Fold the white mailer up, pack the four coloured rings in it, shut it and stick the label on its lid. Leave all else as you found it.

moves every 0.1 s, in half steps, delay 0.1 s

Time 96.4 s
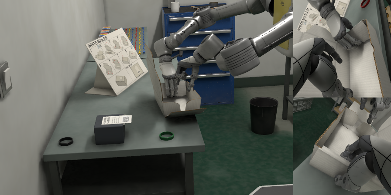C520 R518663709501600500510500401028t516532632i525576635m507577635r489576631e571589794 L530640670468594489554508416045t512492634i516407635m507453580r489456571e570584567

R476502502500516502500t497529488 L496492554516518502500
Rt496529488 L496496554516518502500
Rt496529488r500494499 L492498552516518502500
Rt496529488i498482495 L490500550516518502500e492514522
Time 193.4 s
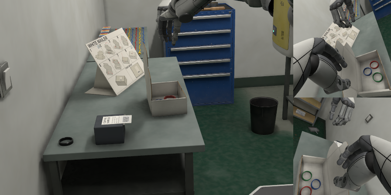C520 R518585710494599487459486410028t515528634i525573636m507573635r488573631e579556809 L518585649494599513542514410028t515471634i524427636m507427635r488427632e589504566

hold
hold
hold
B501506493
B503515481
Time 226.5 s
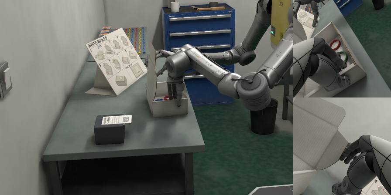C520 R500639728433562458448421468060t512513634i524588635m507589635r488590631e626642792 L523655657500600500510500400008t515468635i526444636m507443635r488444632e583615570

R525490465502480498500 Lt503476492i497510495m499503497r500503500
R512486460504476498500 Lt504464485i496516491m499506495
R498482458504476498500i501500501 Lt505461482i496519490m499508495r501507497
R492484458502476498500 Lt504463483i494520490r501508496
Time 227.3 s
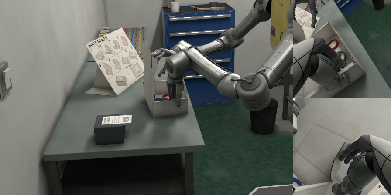C520 R503635721446564445457423453059t512513634i525588636m507589635r488590631e613620810 L523655657500600500510500400004t516464634i526444635m506444634r489445632e583615570

R489498570 Lt504463483
R488498542 Lt504464484
R496498512i499500500 Lt504464484r500507496
Lt504464484
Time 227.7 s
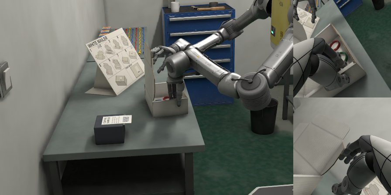C520 R501635730447564445457423453060t512513634i526589636m507589635r488590631e612612815 L523655657500600500510500400004t516464634i526444635m506444634r489445632e583615570

Lt504464484
Lt504464484
Lt504464484
R504498498 Lt504464484
R506498498 L504498500t504464484
Lt504464484
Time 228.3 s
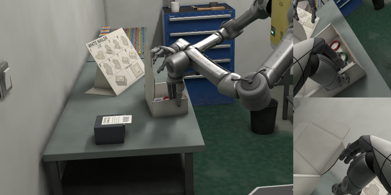C520 R502635730447564445457423453060t512513634i525589636m507589635r488590631e613612815 L523655657500600500510500400004t516464634i526444635m506444634r489445632e583615570

Lt504464484
Lt504464484
Lt504464484
R516502501506494498500t501503500i500497500m500496500r500496500 L502496498t501481494i497511496m500503499r500504498
R540508506516484495500t501505500i500494500m500495500r500495500 Lt500501500i500501500m500501500r500501500
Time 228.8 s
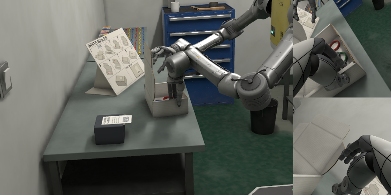C520 R502635730447564445457423452060t512513634i525589636m507589635r488590631e613612815 L523655657500600500510500400004t516464634i526444636m506444634r489445632e583615570

R552510506522478493500i500496500m500495500r500495500 L502494498i500499500m500499500r500499500
R548508502524476491500t501504500i500495500m500495500r500495500 L504494498
R540504496524474491500t501504500i500495500m500495500r500495500 L502494498t500499499i500499499m500499499r500498500
R530500489526474491500t501504500 L500494498t500500499i500499500m500499500
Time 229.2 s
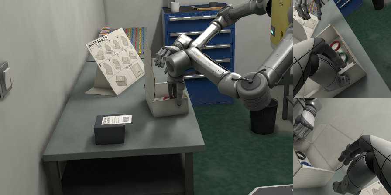C520 R512638731459576449462435434048t513518634i525583636m507582635r488583631e609593823 L523655658500600500510500400008t516466635i526442636m506442634r489444632e583615570

R523498485526474491500t500504499i500496499 L504478494500496500500t500503499i500495499m500495500r500495500
R517496479526474489500t501514497i500491498m500496499 L508448490500490500500t499506500i499488500m500490501r500491499
R511496474526474491500t500501500i500501500m499500500 L511428474504484504500t499508500i499487500m500487501r500486500
R507494470526474491500t499497501i500503501m500501500 L510422446512478510500t499508500i499487500m500487501r500484500e538490448
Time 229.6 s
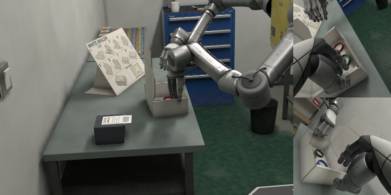C520 R517639728475588460475454415032t515528633i525575635m507578635r488580631e592566820 L524645655498600501517501401023t515472634i526431635m506433635r489434631e584612566

R503496466524474491500i500505501 L505426426517474515500t499509500i499489500m500488500r500485500
R500496462526474491500 L499434418519474515500t498510500i500489500m500488500r500488500
R497500464526476491500 L493446420519474515500t498511500i500489500m500488500r500489500
R495504466526476491500 L487456423519472517500t499509500i500491500m500490500r500491500
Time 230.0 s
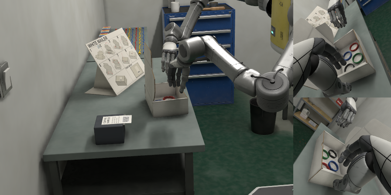C520 R517639721487595473489472405042t514522634i525580636m507580635r488580631e577551808 L523630639486598513535517408050t513483634i525417635m506417635r489417632e598611552

R493508468526474491500 L481468429519472517500t499504500
R493510472526474491500 L479478435519472517500
R495514476526476491500 L476488443517472517500t500499500
R495516480526476491500 L474498453517472517500
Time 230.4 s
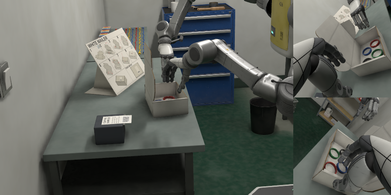C520 R516642716496599489505489401042t514522634i525580636m507580635r488580631e566542795 L518625627472593521548533419060t512488634i525412635m506411635r489411631e609613546

R496514488520482495500e463492436 L473508463519472517500
L473514475519472517500e540570540
R504500502502498498500 L475520487517472519500e536580557
L476526497517472519500e533586571
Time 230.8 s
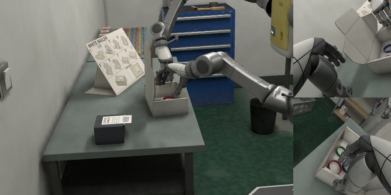C520 R515644714500600500515500401042t514522634i525580636m507580635r488580631e558538782 L511626619456586527558550436059t512487634i525412635m506411635r489411631e619623550

L476532503517472517500
L478536511517472517500
L483534517517470519500
L487534523519470517500
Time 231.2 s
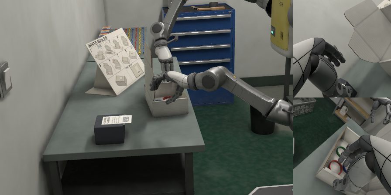C520 R515644714500600500516500401042t514522634i525580636m507580635r488580631e558538782 L505632620440575527562566457059t512487634i525412635m506411635r489411631e626642567

L491530528517472517500
L497524528517472519500
L501518522513478515500
L502508512506488506500
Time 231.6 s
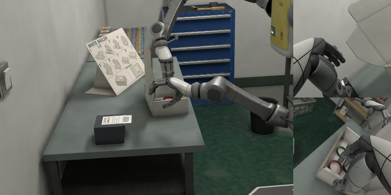C520 R515644714500600500516500401042t514522634i525580636m507580635r488580631e558538782 L503638626425562523559578481059t512487634i525412635m506411635r489411631e636658601

hold
hold
hold
R502516498t501505500i500496500m500497500r500497500
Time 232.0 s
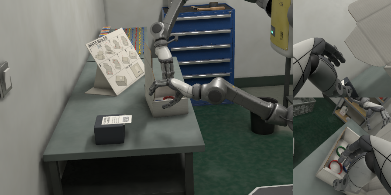C520 R515644714500600500516500401042t514522634i525580636m507580635r488580631e558538782 L502638626424562522559579483059t512487634i525412635m506411635r489411631e636658604

R502534500t501506500i500494500m500495500r500495500e494544506
R502542500t501506500i500494500r500495500
R504540500t501505500i500494500m500495500r500495500
R504522498t501504500i500494500m500495500r500495500
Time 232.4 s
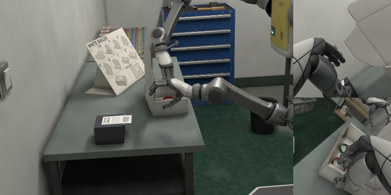C520 R515653714501600500516500401029t515529634i525573636m507574635r488575631e557547782 L502638626424562522559579483059t512487634i525412635m506411635r489411631e636658604

Rt501504500i500494500m500495500r500495500 L502498502
Rt501504500i500494500m500495500r500495500 L497498514
R502498500t501504500i500494500m500495500r500495500 L493498526
R500502500t501504500i500494500m500495500r500495500 L493498532
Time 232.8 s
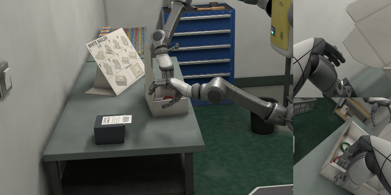C520 R516654714500600500516500401017t516533634i525565636m507568635r489568631e556547782 L502638629424562522559579483059t512487634i525412635m506411635r489411631e635658607

R502504500t501504500i500494500m500495500r500495500 L497498534
R502502500t501504500i500494500m500495500r500495500 L511498528
R504502498t501504500i500493499m500495500r500495500 L527500521
Rt500499500i500497499m500495500r500495500 L539502520
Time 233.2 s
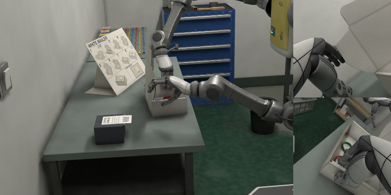C520 R515655714500600500515500401009t516536635i525560636m507562635r489563631e556548782 L502638635424562521559579483059t512487634i524412635m506411635r489411631e635659613

Ri500499499m500495500r500495500 L543504520500502500500i501500500
Rt500501499m500495500r500495500 L543504522500504500500
Rt502517495i498493497m500498498r500494500 L539504526500508500500
Rt504531489i497486494m499495496 L529498533498514500500
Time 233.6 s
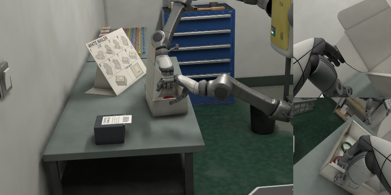C520 R516655714500600500515500401007t516534635i525557635m507557635r488556632e556548782 L512639640425561524559579482059t512487634i524411635m506411635r489411631e645660615

Rt505540482i496481491m499492494r500494497 L516492539498520498500e485494435
Rt505538483m499492496r501492496 L502486538498524498500i501500500
Rt504537483 L491482536498524498500
Rt504537483r500493497 L485484535498522498500i502499500
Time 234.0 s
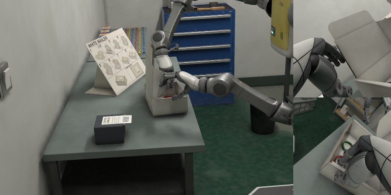C520 R516655714500600500516500401004t516536634i525556635m506556634r489555632e556548782 L513637649430563534556578471059t512487634i524412635m506411635r489411631e639658602

Rt504537483 L485488529498520498500
Rt504537483m500494497 L504494492498514500500
Rt504537483 L526498453500506500500
R502498498t504537483i495481491 L523498429
